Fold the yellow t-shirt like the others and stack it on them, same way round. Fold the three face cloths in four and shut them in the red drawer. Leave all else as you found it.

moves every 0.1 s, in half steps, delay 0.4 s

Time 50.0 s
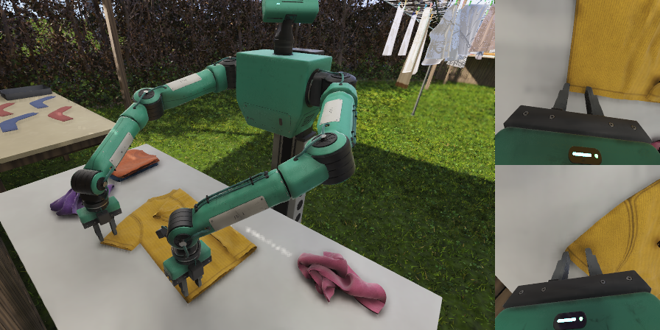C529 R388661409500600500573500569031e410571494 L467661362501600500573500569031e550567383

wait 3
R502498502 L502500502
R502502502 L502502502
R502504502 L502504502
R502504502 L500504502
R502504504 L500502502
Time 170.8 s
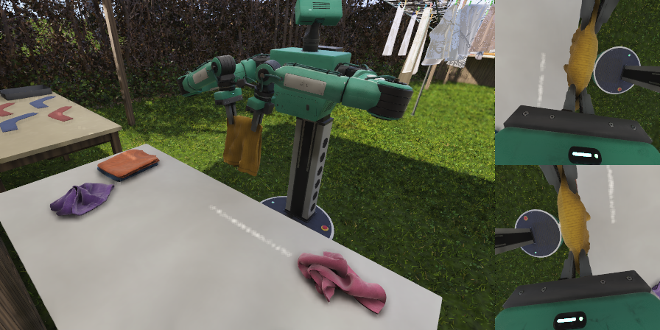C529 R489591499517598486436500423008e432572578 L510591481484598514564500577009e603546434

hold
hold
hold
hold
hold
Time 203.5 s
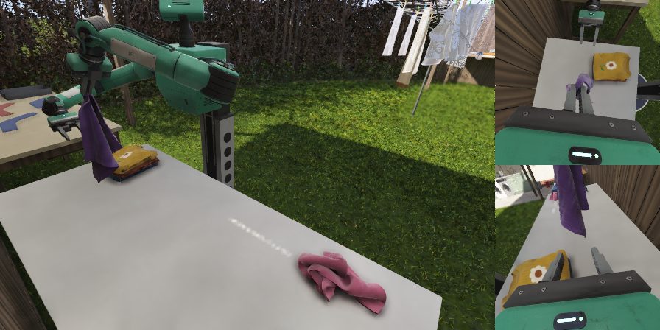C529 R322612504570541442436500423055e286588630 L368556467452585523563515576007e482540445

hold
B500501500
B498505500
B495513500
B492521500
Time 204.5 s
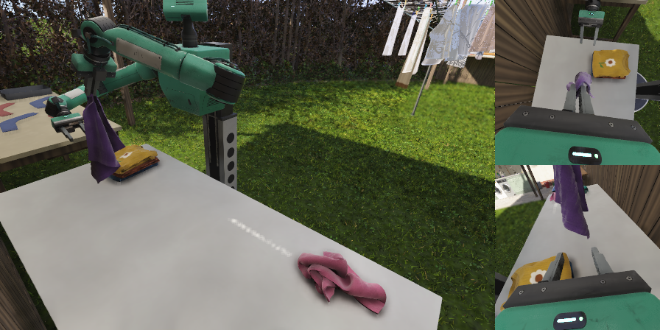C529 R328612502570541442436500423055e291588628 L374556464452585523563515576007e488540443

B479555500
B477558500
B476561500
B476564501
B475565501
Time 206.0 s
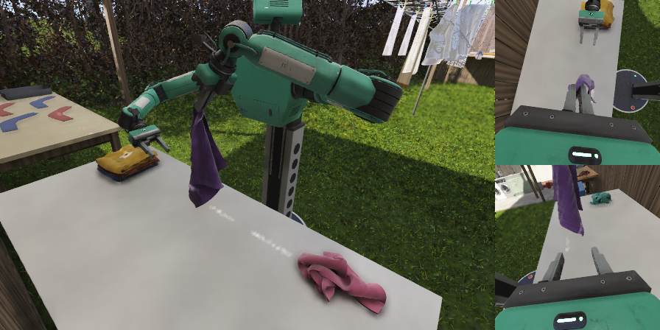C529 R424612469570541442436500423055e384588595 L470556431452584523563515576007e582540411

B490526500
B493519500
B495511500
B498504500
hold
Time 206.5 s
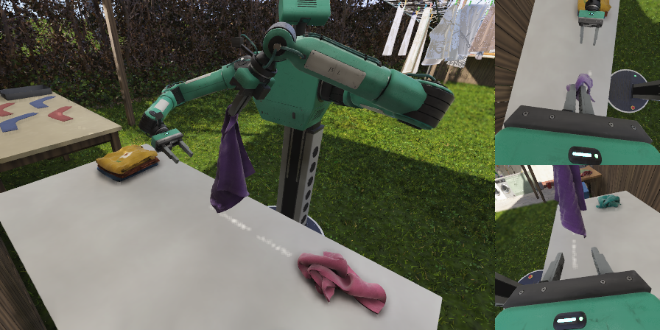C529 R447612460570541442437500423055e408588587 L493556423452584523563515576007e606540403

hold
hold
hold
hold
hold
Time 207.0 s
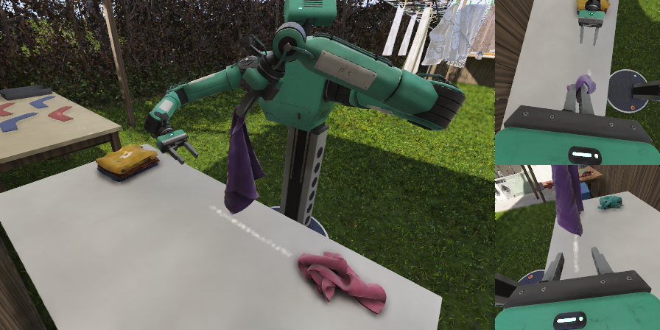C529 R451612459570541442436500423055e414588585 L497556422452585523563515576007e611540401

hold
hold
hold
hold
hold
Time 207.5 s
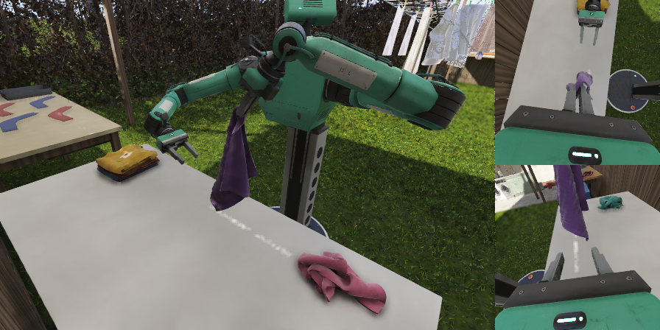C529 R451612459570541442437500423055e414588585 L497556422452585523563515576007e612540402

hold
hold
hold
hold
hold
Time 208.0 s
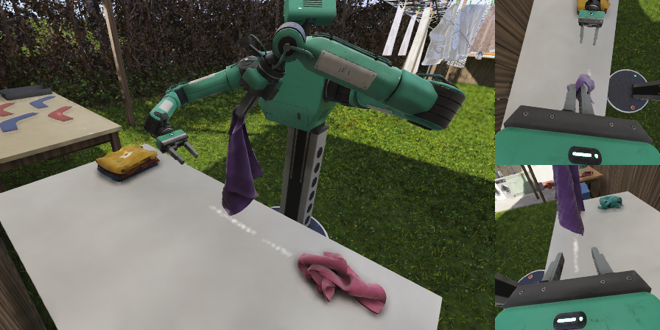C529 R451612459570541442437500423055e414588585 L497556422452585523563515576007e612540401

hold
hold
hold
hold
hold
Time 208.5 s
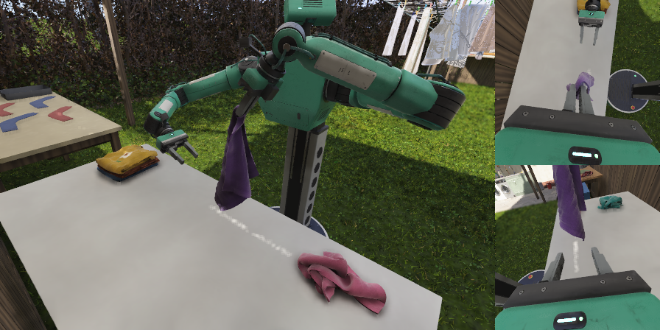C529 R451612459570541442437500423055e414588585 L497556422452585523563515576007e612540401

hold
hold
hold
hold
hold
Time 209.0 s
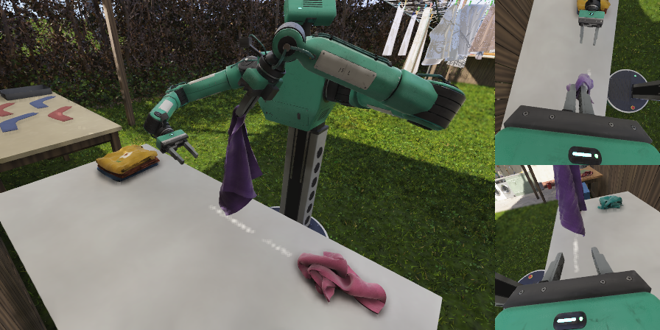C529 R451612459570541442437500423055e414588585 L497556422452585523563515576007e612540401

hold
hold
hold
hold
hold
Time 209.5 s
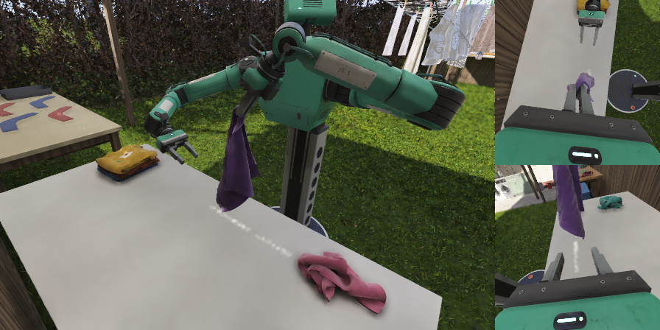C529 R451612459570541442437500423055e414588585 L497556422452585523563515576007e612540401

hold
hold
hold
hold
hold
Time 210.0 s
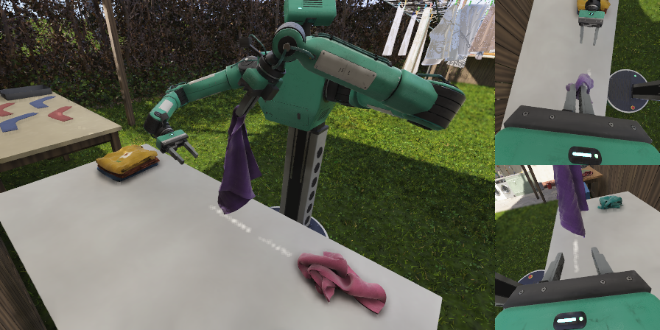C529 R451612459570541442437500423055e414588585 L497556422452585523563515576007e612540401

hold
hold
hold
hold
hold
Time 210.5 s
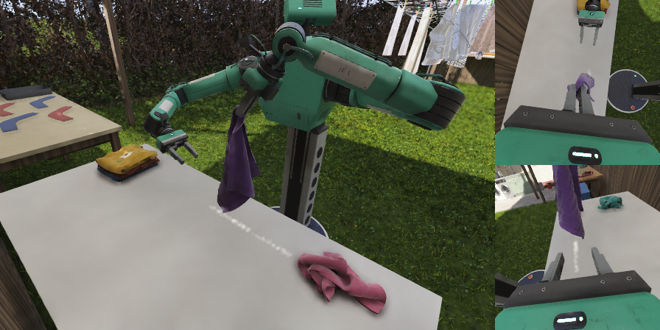C529 R451612459570541442437500423055e414588585 L497556422452585523563515576007e612540401

hold
hold
hold
hold
hold
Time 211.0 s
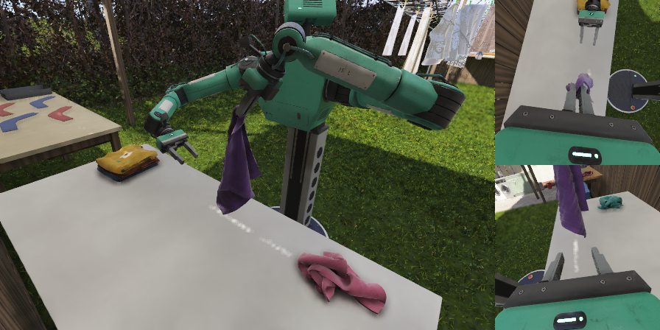C529 R451612459570541442437500423055e414588585 L497556422452585523563515576007e612540401

hold
hold
hold
hold
hold
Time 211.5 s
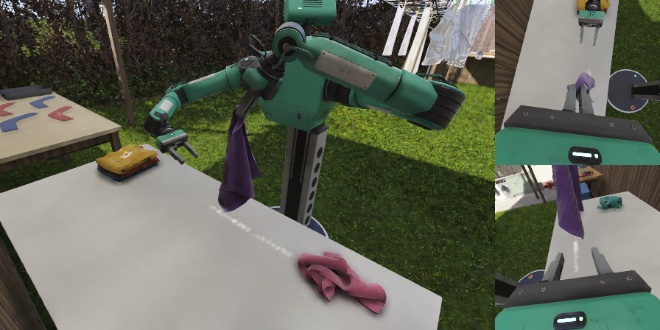C529 R451612459570541442437500423055e414588585 L497556422452585523563515576007e612540401

hold
hold
hold
hold
hold
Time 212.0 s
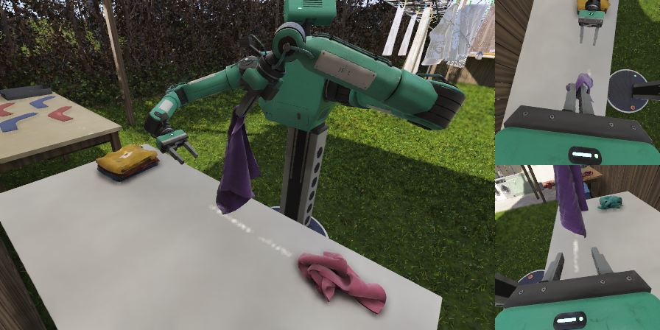C529 R451612459570541442437500423055e414588585 L497556422452585523563515576007e612540401

hold
hold
hold
hold
hold
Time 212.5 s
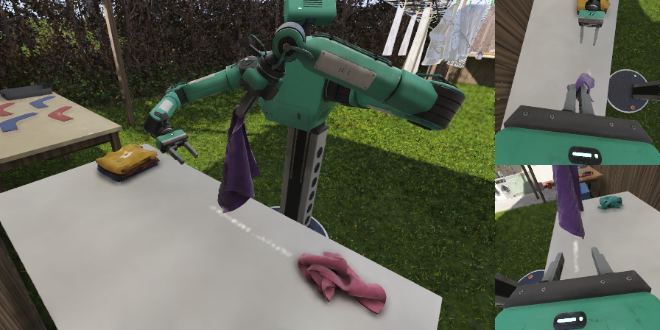C529 R451612459570541442437500423055e414588585 L497556422452585523563515576007e612540401

hold
hold
hold
hold
hold
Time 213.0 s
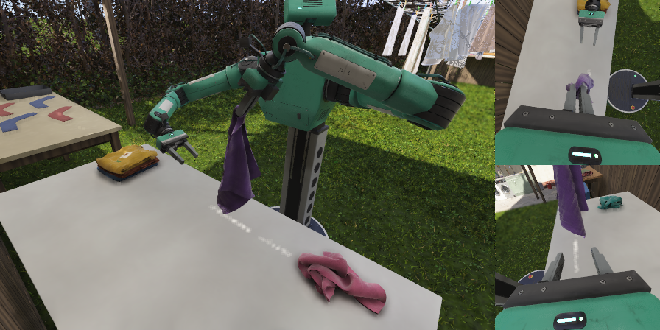C529 R451612459570541442437500423055e414588585 L497556422452585523563515576007e612540401

hold
hold
hold
hold
hold
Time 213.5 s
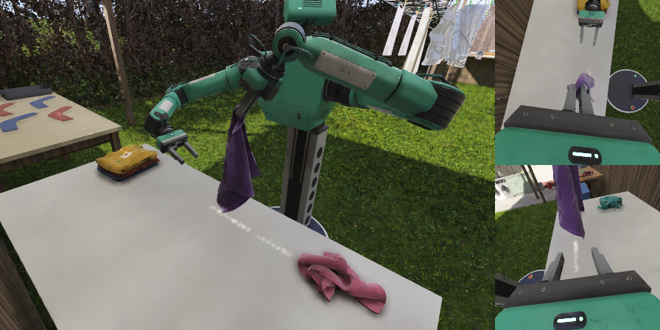C529 R451612459570541442437500423055e414588585 L497556422452585523563515576007e612540401

hold
hold
hold
hold
hold
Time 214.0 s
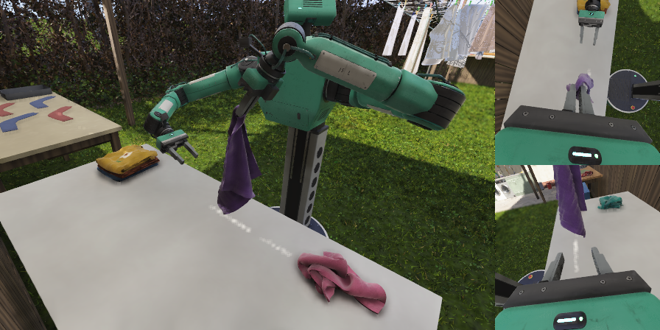C529 R451612459570541442437500423055e414588585 L497556422452585523563515576007e612540401

hold
hold
hold
hold
hold
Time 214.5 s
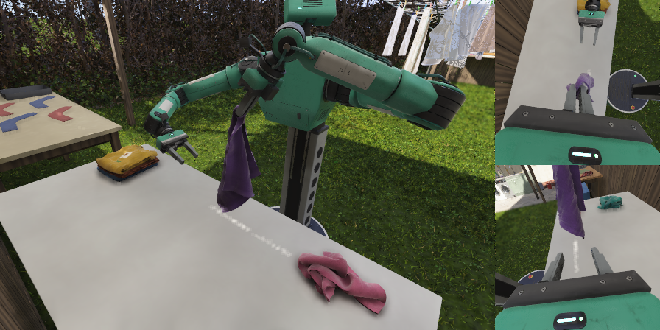C529 R451612459570541442437500423055e414588585 L497556422452585523563515576007e612540401

hold
hold
hold
hold
hold
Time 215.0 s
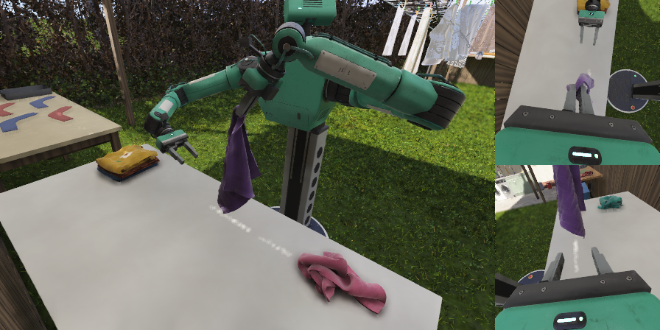C529 R451612459570541442437500423055e414588585 L497556422452585523563515576007e612540401

hold
hold
hold
hold
hold
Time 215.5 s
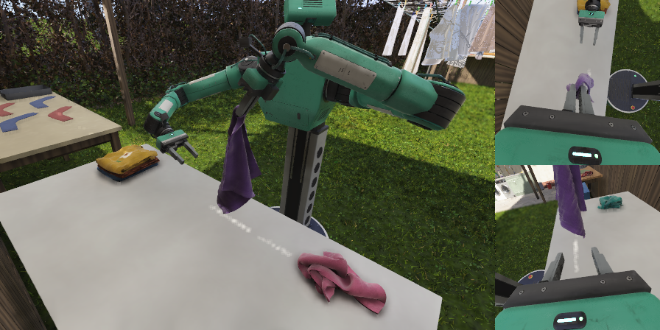C529 R451612459570541442437500423055e414588585 L497556422452585523563515576007e612540401

hold
hold
hold
hold
hold
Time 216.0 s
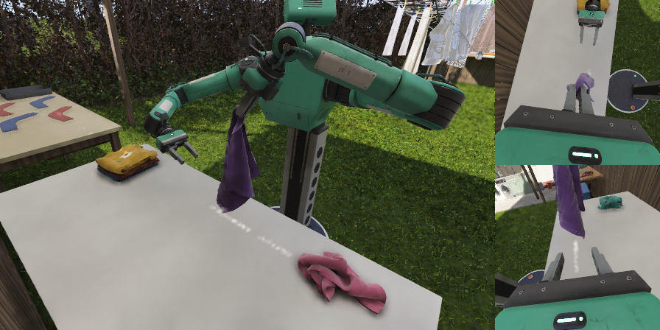C529 R451612459570541442437500423055e414588585 L497556422452585523563515576007e612540401

hold
hold
hold
hold
hold
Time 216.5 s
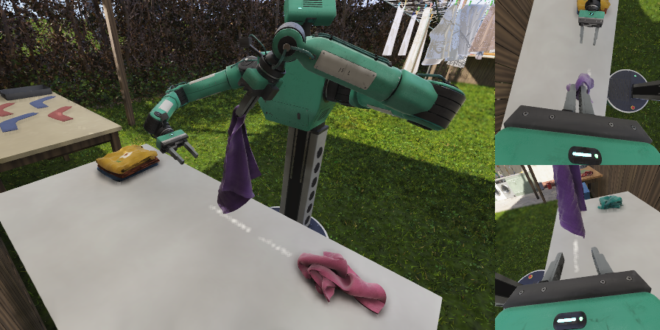C529 R451612459570541442437500423055e414588585 L497556422452585523563515576007e612540401

hold
hold
hold
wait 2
R506498503500502500495 L502498502500492500500
R512498501498504500500 L502498502500484500500
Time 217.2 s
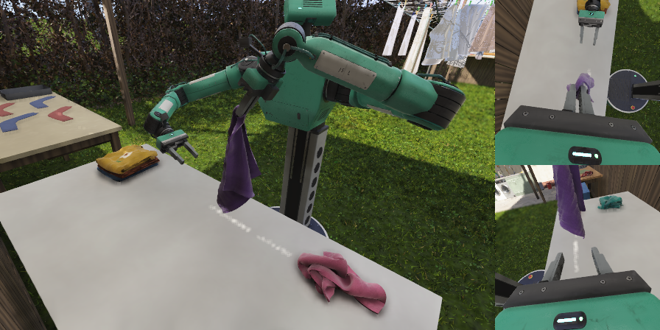C529 R451612459570541442437500423055e414588585 L497556422452585523563515576007e612540401

R514500502498506500500 L502498502500476500500
R516498504498508498500 L502496502500472502500
R518498504498508498500 L502496502500468502500
R520500502498508498500 L502498502500466500500
R520502502498510498500 L502498502500466500500
